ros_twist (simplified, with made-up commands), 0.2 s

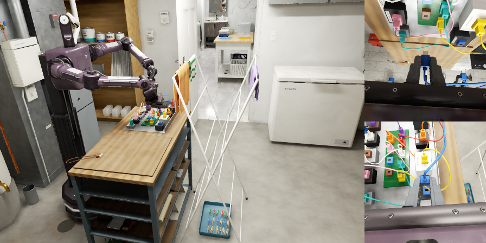R 653 -73 184, 6 68 -73, 100 -9 0, 15. L 532 95 187, -6 -68 -73, 100 -9 0, 15. Base. Camera 1073 -1671 848, -15 89 -43, 99 14 -4

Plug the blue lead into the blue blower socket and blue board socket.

right_twist: {linear: {x: -0.002, y: 0.006, z: 0.002}, angular: {x: 0.00, y: 0.00, z: 0.00}}
right_gripper: {position: 0.000}
left_twist: {linear: {x: -0.002, y: 0.006, z: 0.001}, angular: {x: 0.00, y: 0.00, z: 0.00}}
left_gripper: {position: 0.000}
cmd_vel: {linear: {x: 0.000, y: -0.002}, angular: {z: 0.00}}
